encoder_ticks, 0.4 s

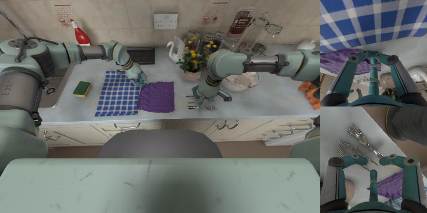R joints 88 47 -104 120 109 -93 -2, 419 -214 974, 0 0 -100, -23 97 0, 31, tips 0 -24 133, 20 12 132, -20 12 132. L joints 86 29 -111 79 -90 57 50, 581 102 935, 7 -37 -93, 93 36 -8, 0, tips 0 5 148, 7 -4 147, -6 -2 148. Torso joints 468. Base. Head 0 60. Camera 94 -1 1486, 50 0 -87, 0 -100 0
3051,2583,866,3410,3286,994,2027,31,0,-24,133,20,12,132,-20,12,132,3032,2377,790,2945,1028,2694,2611,0,0,5,148,7,-4,147,-6,-2,148,468,0,0,2048,2047,2730

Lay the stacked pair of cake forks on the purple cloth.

3022,2594,888,3412,3276,980,1805,31,0,-24,133,20,12,133,-20,12,133,3032,2377,790,2944,1028,2694,2612,57,0,-30,120,-33,19,106,36,21,102,468,0,0,2048,2047,2730
